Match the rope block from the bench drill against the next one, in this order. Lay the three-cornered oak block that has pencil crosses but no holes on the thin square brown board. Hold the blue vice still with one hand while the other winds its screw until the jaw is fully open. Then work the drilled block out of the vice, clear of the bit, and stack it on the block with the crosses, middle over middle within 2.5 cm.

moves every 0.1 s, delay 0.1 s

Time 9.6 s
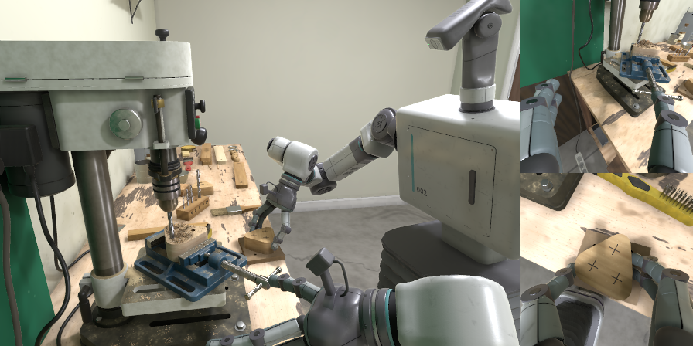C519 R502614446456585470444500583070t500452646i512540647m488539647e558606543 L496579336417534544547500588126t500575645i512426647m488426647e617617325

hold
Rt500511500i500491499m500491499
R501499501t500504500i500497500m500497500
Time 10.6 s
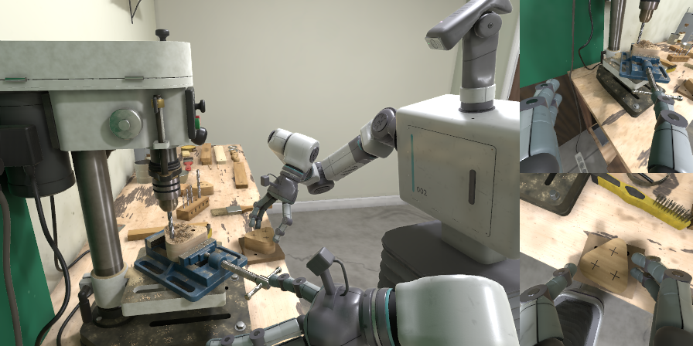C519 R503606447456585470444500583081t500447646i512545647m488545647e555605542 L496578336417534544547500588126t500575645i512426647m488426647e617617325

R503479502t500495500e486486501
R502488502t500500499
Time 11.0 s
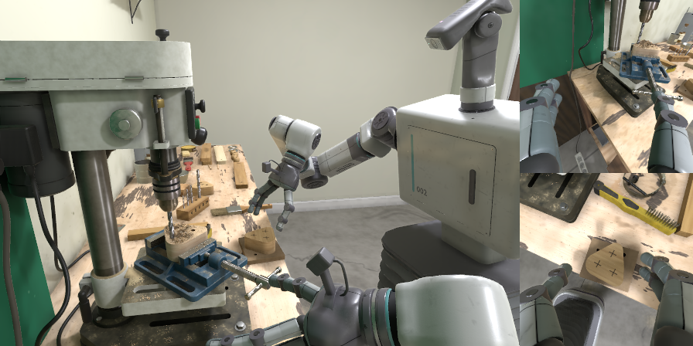C519 R504599448456585470444500583098t500441645i512556647m488557647e550600542 L496579336417534544547500588126t500575645i512426647m488426647e617617325

hold
R501498496497502499500t500504500i500498500m500498500
R500497491492504498500t500510500i500493500m500493500
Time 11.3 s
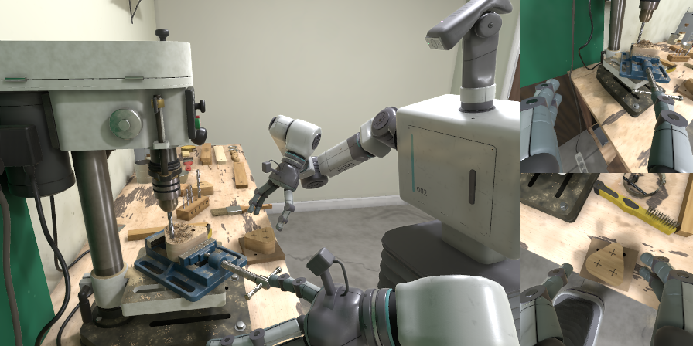C519 R504599448456585470444501583097t500442646i512556647m488557647e550601541 L496579336417534544547500588126t500575645i512426647m488426647e617617325

R499497484486506496500t500512500i500489500m500489500
R498496479481507494500i500489500m500489500
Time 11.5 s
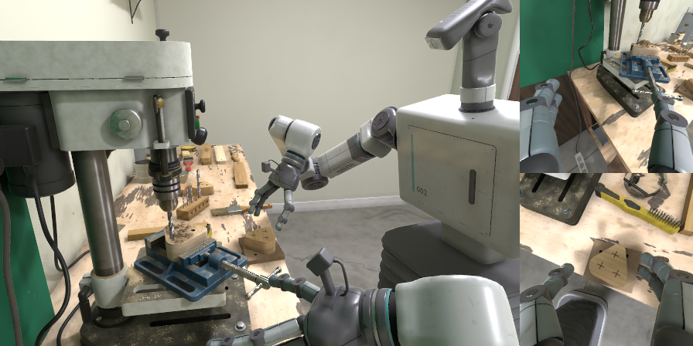C519 R504599446457584467446505584092t500445646i512555647m488555647e550602541 L496579336417534544547500588126t500575645i512426647m488426647e617617325

R497495476477509493500t500506500i500489500m500489500
R497495477477510493500i500489500m500489500e518525485
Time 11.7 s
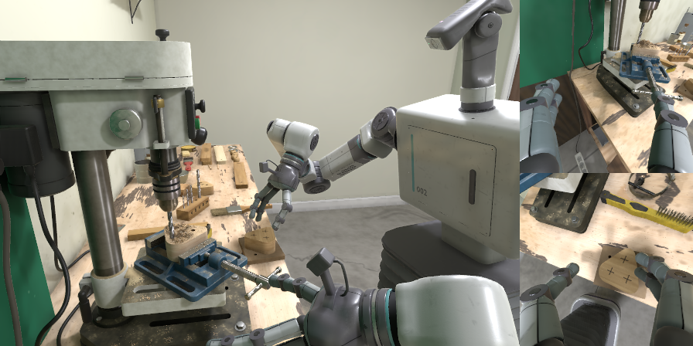C519 R503598441458580458451519585077t500453646i512547647m488548647e552605538 L496579336417534544547500588126t500575645i512426647m488426647e617617325

R498496476476510493500t500504500i500488500m500488500e521527483
R498496477476509494500t500506500i500488500m500488500e523526483
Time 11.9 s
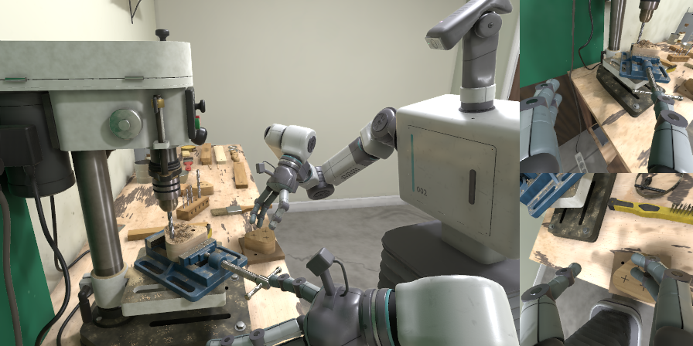C519 R502597436459575448459536584069t500455646i512541647m488542647e556610535 L496579336417534544547500588126t500575645i512426647m488426647e617617325

R498496477476510494500t500508500i500495500m500494500e524525482
R498495477476510493500t500511500i500495500m500495500e526524480
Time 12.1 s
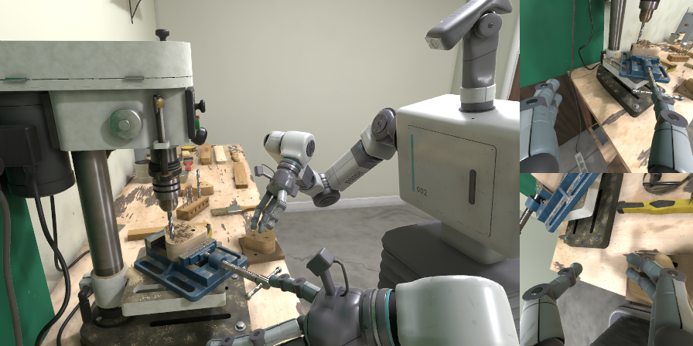C519 R501596429458564436468555577057t500459646i512533647m488533647e563618530 L496579336417534544547500588126t500575645i512426647m488426647e617617325

R498495476476510493500t500501500m500498500e528523478
R498497476476510493500t500503499i500494499m500494499e531522475
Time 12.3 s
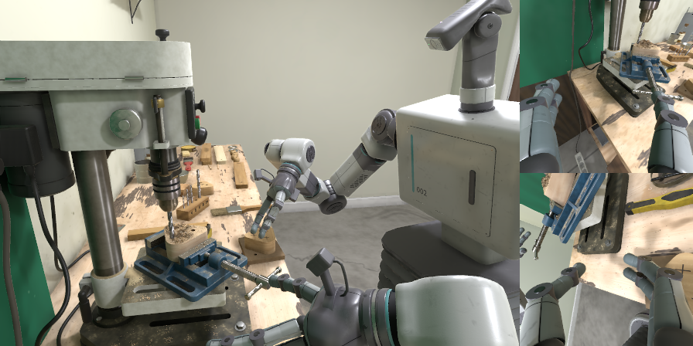C519 R501595425457557431475566571052t500463646i512532647m488532647e565620528 L496579336417534544547500588126t500575645i512426647m488426647e617617325

R499497476476510493500t500503500i500498500m500497500e532521473
R499496476477510493500t500505500e532519472
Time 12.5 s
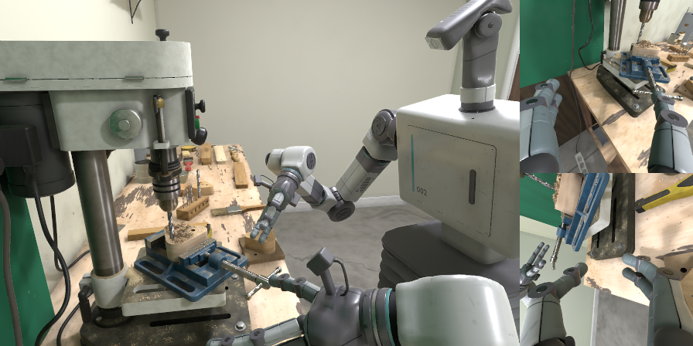C519 R500595420454547425483579559049t500464646i512530647m488530647e572625523 L496578336417534544547500588126t500575645i512426647m488426647e617617325

R499496475476510493500t500505500e533517468
R498496475477509494500i500498499m500498499e533515466
